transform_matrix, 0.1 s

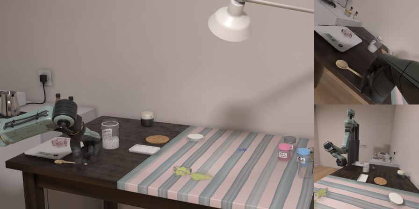R 568 208 27, 0 6 -100, -9 99 6, 0, tips 22 44 128, 25 65 131, 8 53 80, -14 50 71. Camera 1405 -1004 600, -41 88 -24, 91 41 -1
matrix: -0.996 -0.089 -0.003 0.568 -0.089 0.995 0.055 0.208 -0.002 0.055 -0.998 0.027; gripper: 0.000; thumb: 0.022 0.044 0.128; index: 0.025 0.065 0.131; middle: 0.008 0.053 0.080; ring: -0.014 0.050 0.071

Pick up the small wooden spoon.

matrix: -0.997 -0.081 0.006 0.569 -0.080 0.995 0.055 0.211 -0.010 0.055 -0.998 0.034; thumb: 0.023 0.047 0.127; index: 0.026 0.061 0.128; ring: -0.014 0.050 0.070
